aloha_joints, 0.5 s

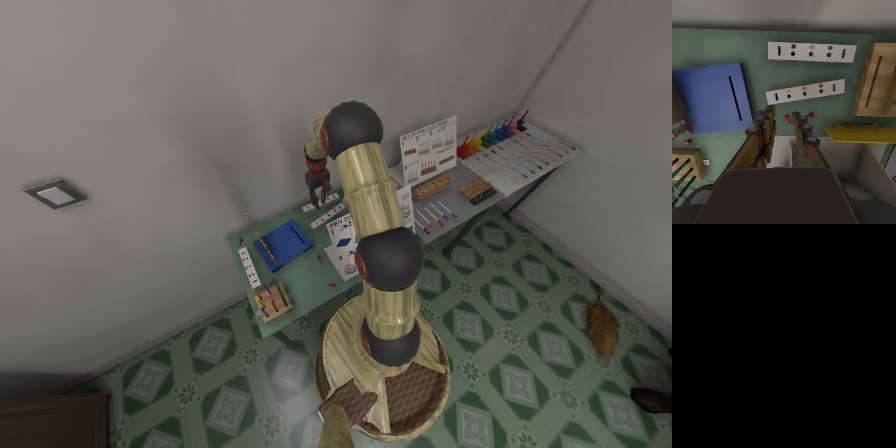R joints 17 25 27 84 1 44 -17, 626 -176 183, 1 1 -100, -1 -100 -1, 27. Torso joints 249. Camera 38 148 970, 46 -33 -82, -58 -82 0
[0.296, 0.435, 0.467, 1.462, 0.021, 0.769, -0.299, 0.20, 0.249]

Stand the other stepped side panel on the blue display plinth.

[0.476, 0.570, 0.409, 1.299, 0.004, 0.849, -0.439, 0.20, 0.249]
